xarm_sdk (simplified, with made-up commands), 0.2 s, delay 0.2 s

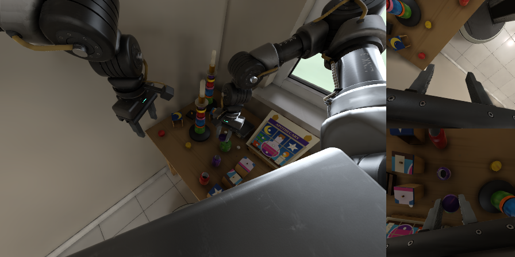R 373 -253 153, -14 12 -98, 78 62 -4, 32. L 411 17 317, 0 0 -100, -76 65 0, 63. Base. Head -20 54. Camera 118 -25 658, 55 -20 -81, -34 -94 0
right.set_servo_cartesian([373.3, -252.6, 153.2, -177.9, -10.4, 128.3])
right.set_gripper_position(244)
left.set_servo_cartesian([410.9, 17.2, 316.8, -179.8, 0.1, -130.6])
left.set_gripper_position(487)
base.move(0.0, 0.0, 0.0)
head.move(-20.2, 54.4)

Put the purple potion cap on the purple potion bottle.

right.set_servo_cartesian([335.0, -222.1, 149.0, -179.8, -14.2, 145.5])
right.set_gripper_position(9)
left.set_servo_cartesian([411.2, 17.0, 316.9, -179.8, 0.1, -130.6])
head.move(-20.0, 54.4)
